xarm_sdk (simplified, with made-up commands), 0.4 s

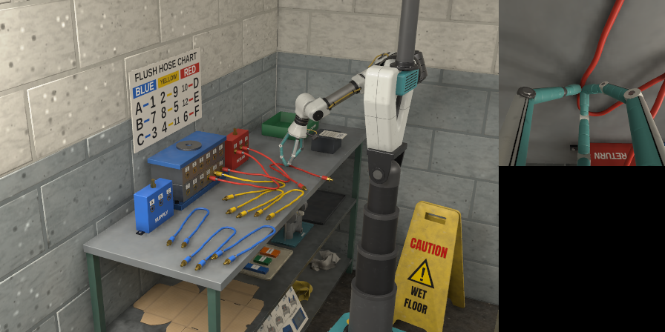R 565 -339 15, 27 5 -96, 34 93 14, 0, tips 0 -8 198, 5 4 198, 0 5 198. Base. Camera -649 1847 1027, 50 -78 -38, -84 -54 1
arm.set_servo_cartesian([565.3, -339.2, 15.0, 171.8, 13.6, 158.0])
arm.set_gripper_position(1)
arm.move_thumb(0.0, -7.9, 198.3)
arm.move_index(5.4, 4.0, 197.8)
arm.move_middle(-0.3, 5.0, 197.9)
base.move(0.0, 0.0, 0.0)

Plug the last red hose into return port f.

arm.set_servo_cartesian([587.0, -410.4, 17.1, 171.7, 13.3, 138.3])
arm.set_gripper_position(162)
arm.move_thumb(0.0, 17.8, 187.5)
arm.move_index(-24.0, -14.2, 182.1)
arm.move_middle(25.5, -14.8, 182.1)
base.move(0.1, -0.1, 0.0)
